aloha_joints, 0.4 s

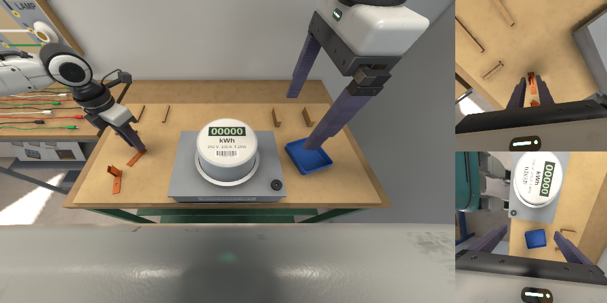R joints 109 40 -78 113 114 -106 -12, 361 -146 261, 1 1 -100, 100 1 1, 128. L joints 101 61 -109 108 93 -80 18, 434 305 58, 0 0 -100, -46 -89 0, 28. Torso joints 338. Base. Head 0 57. Camera 140 0 473, 54 0 -84, 0 -100 0
[1.769, 1.068, -1.898, 1.887, 1.618, -1.398, 0.317, 0.22, 1.908, 0.695, -1.354, 1.980, 1.990, -1.842, -0.204, 1.00, 0.338, 0.000, 0.000, 0.000, -0.001, 1.002]

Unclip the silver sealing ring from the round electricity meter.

[1.720, 1.060, -1.911, 1.880, 1.578, -1.350, 0.324, 0.22, 1.908, 0.696, -1.354, 1.980, 1.990, -1.842, -0.205, 1.00, 0.338, 0.000, 0.000, 0.000, -0.002, 1.000]
